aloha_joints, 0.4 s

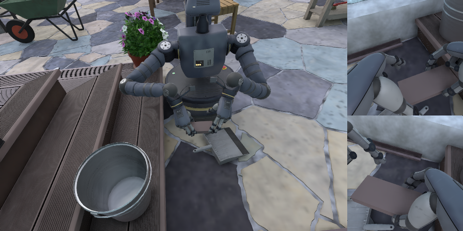R joints 67 50 -62 113 62 -69 71, 547 -122 337, -7 44 -89, 100 -3 -9, 54, tips 15 11 125, 23 80 125, 6 80 125, -10 43 56, -22 42 51. L joints 57 15 -43 104 44 -90 68, 549 -38 374, -11 -50 -86, -99 5 10, 96, tips 15 12 123, 23 -106 124, 7 -106 126, -11 -41 71, -22 -37 68. Torso joints 20. Camera 1134 -191 1044, -69 -3 -72, 5 99 -9
[0.993, 0.254, -0.754, 1.822, 0.769, -1.575, 1.187, 1.00, 0.015, 0.012, 0.123, 0.023, -0.106, 0.124, 0.007, -0.106, 0.126, -0.011, -0.041, 0.071, -0.022, -0.037, 0.068, 1.170, 0.867, -1.087, 1.977, 1.084, -1.206, 1.246, 0.56, 0.015, 0.011, 0.125, 0.023, 0.080, 0.125, 0.006, 0.080, 0.125, -0.010, 0.043, 0.056, -0.022, 0.042, 0.051, 0.020]

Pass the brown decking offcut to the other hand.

[0.975, 0.238, -0.773, 1.816, 0.740, -1.556, 1.200, 0.85, 0.015, 0.002, 0.124, 0.023, -0.092, 0.125, 0.007, -0.095, 0.125, -0.010, -0.040, 0.066, -0.021, -0.039, 0.060, 1.170, 0.868, -1.086, 1.977, 1.086, -1.206, 1.245, 0.41, 0.018, 0.047, 0.116, 0.023, 0.062, 0.122, 0.006, 0.061, 0.121, -0.011, 0.042, 0.056, -0.021, 0.041, 0.051, 0.020]
